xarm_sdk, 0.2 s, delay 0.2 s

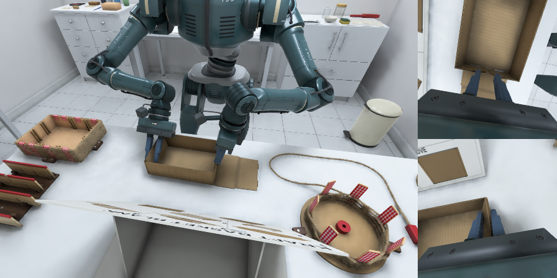R 500 -97 46, 66 -2 -75, 3 -100 6, 17. L 462 112 67, 2 -22 -98, -100 -4 -1, 30. Base. Camera 883 182 527, -71 -17 -68, -23 97 0
right.set_servo_cartesian([500.3, -97.0, 46.1, 175.3, -41.1, 4.9])
right.set_gripper_position(134)
left.set_servo_cartesian([462.2, 111.7, 67.0, -179.4, -12.6, -88.1])
left.set_gripper_position(230)
base.move(0.0, 0.0, 0.0)

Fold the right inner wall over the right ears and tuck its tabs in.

right.set_servo_cartesian([498.4, -102.0, 33.2, 173.6, -40.8, 6.4])
right.set_gripper_position(72)
left.set_servo_cartesian([461.6, 111.6, 59.9, -179.9, -12.2, -88.0])
left.set_gripper_position(242)
